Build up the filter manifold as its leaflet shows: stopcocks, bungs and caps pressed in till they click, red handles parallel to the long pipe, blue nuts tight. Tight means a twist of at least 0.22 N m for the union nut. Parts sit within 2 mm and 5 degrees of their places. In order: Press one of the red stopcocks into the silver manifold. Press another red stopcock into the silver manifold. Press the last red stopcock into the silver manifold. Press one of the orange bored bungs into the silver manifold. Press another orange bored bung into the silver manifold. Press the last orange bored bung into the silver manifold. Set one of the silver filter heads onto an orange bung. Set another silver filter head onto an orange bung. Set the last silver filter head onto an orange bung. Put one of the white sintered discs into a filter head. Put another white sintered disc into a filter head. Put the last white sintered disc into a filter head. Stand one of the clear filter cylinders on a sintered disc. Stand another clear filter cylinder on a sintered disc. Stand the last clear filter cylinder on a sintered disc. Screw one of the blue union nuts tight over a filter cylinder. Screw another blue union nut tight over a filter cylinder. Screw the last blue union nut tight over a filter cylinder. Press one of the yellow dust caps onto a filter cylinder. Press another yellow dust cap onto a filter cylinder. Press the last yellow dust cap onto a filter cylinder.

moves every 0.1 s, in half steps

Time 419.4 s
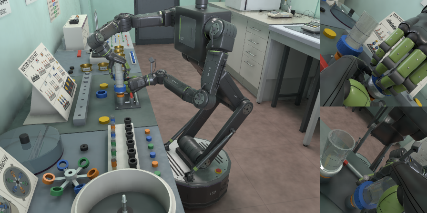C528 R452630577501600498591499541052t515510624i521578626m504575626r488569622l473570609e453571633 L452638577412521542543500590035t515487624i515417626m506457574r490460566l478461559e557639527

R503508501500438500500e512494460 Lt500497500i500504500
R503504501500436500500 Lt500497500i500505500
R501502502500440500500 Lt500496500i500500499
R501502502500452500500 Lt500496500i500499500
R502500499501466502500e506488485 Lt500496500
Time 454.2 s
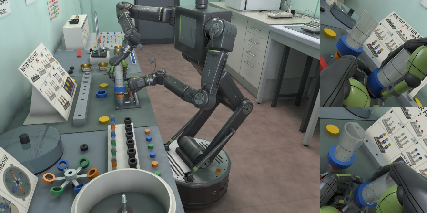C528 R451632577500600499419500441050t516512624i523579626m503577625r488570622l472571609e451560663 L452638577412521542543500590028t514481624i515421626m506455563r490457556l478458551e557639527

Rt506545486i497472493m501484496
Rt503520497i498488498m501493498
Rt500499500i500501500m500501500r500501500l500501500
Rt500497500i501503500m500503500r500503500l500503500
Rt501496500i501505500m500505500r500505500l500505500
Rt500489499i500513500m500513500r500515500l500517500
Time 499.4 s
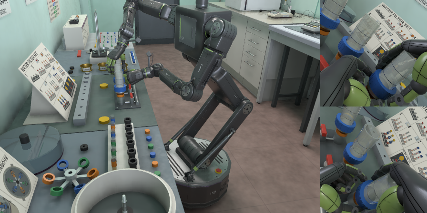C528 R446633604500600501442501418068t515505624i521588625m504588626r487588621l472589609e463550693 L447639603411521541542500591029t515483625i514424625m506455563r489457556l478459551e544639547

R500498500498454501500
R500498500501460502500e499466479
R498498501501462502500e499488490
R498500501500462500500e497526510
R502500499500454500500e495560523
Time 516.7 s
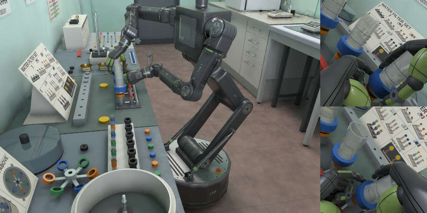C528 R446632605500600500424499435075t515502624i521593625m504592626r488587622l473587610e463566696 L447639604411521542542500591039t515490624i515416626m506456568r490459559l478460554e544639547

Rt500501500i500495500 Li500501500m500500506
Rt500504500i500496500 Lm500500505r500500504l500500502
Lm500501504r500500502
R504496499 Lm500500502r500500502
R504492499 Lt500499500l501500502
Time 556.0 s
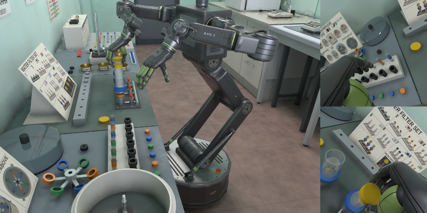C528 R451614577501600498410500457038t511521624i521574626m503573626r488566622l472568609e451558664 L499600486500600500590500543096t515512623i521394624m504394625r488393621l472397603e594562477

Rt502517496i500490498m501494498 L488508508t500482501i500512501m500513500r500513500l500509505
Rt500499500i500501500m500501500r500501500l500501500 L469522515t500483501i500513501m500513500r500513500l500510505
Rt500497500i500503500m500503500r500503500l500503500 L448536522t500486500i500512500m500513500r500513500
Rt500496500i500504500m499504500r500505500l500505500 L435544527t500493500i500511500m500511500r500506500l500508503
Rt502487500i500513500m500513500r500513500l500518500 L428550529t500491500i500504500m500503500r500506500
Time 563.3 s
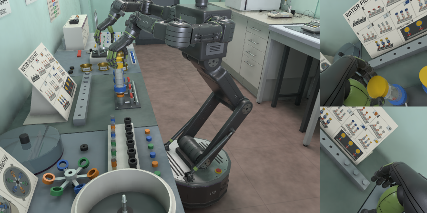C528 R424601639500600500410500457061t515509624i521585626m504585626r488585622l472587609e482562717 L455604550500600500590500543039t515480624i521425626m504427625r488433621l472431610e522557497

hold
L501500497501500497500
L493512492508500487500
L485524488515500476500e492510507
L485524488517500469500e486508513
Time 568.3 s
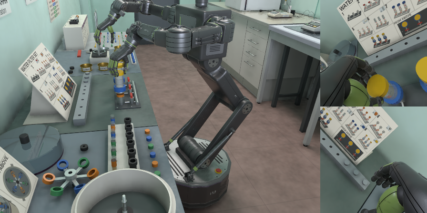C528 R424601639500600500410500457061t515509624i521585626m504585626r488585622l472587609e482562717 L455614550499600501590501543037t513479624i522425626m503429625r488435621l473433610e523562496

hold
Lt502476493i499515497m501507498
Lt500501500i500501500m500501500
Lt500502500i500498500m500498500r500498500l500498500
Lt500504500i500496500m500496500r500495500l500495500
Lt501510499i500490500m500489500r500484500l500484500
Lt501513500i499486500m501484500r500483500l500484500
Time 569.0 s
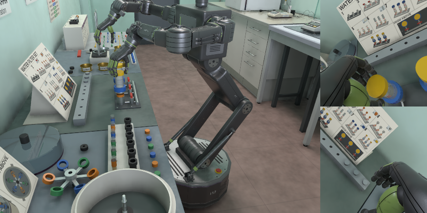C528 R424601639500600500410500457061t515509624i521585626m504585626r488585622l472587609e482562717 L456614550499600501590500543052t514486624i522417626m503421625r488425622l473422610e523562496

Lt501509500i499493500m501490500r500486500
L502498499t501502500i500501499m501497500l500494499
Lt501499500
Li500503500
hold
Lt500499500
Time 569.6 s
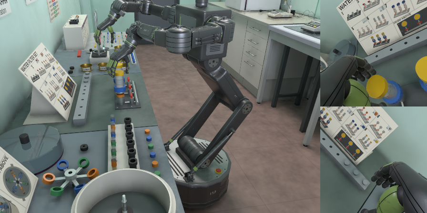C528 R424601639500600500410500457061t515509624i521585626m504585626r488585622l472587609e482562717 L455614550499600501590500543062t515492624i521415625m504415625r488415621l473413609e523562496

L504484499i500501500
L505460496
L517452477
L540464444e553478458
L554478418e578488444
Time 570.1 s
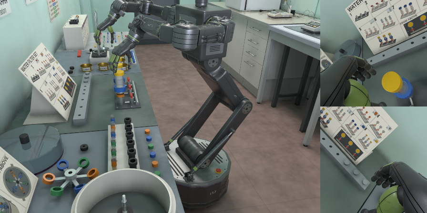C528 R424601639500600500410500457061t515509624i521585626m504585626r488585622l472587609e482562717 L459606544499600501590500543060t515491624i521416625m504415625r488415621l473413609e529558492

L560486410e589498444
L561488412e596504448
L561488412e600502457
L559488412
L561490412
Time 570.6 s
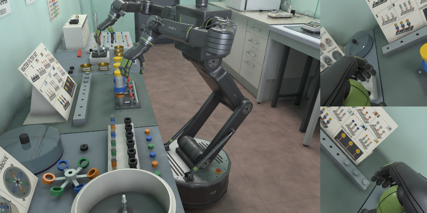C528 R424601639500600500410500457061t515509624i521585626m504585626r488585622l472587609e482562717 L476603519499600501590500543060t515491624i521416625m504415625r488415621l473413609e557558478

L561490412
L560490410497500499500
L559490414
L558490417
L551490426
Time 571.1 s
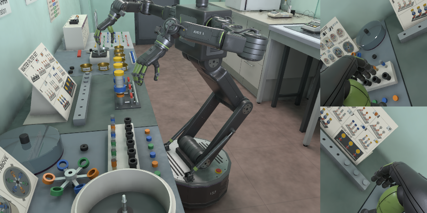C528 R425601639500600500410500457061t515509624i521585626m504585626r488585622l472587609e482562717 L493600493500600500590500543060t515491624i521416625m504415625r488415621l473413609e585562476

L539492442
L524494464
L511496488
L502498499
hold
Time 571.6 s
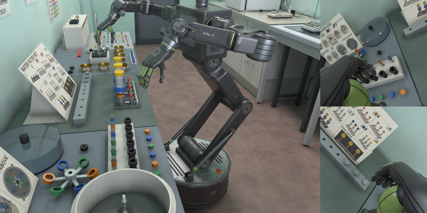C528 R425601639500600500410500457061t515509624i521585626m504585626r488585622l472587609e482562717 L497600486500600500590500543060t515491624i521416625m504415625r488415621l473413609e593563477

hold
hold
hold
hold
hold
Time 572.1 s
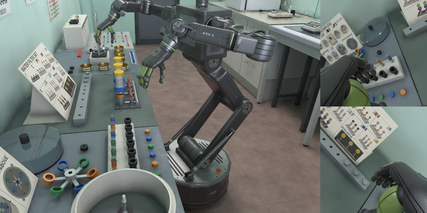C528 R425601639500600500410500457061t515509624i521585626m504585626r488585622l472587609e482562717 L497600486500600500590500543060t515491624i521416625m504415625r488415621l473413609e593563477

hold
hold
hold
hold
hold
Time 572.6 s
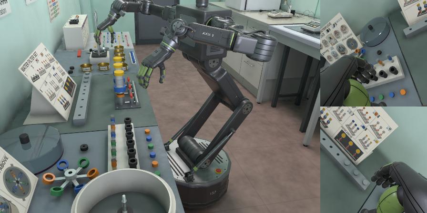C528 R425601639500600500410500457061t515509624i521585626m504585626r488585622l472587609e482562717 L497600486500600500590500543060t515491624i521416625m504415625r488415621l473413609e593563477

done
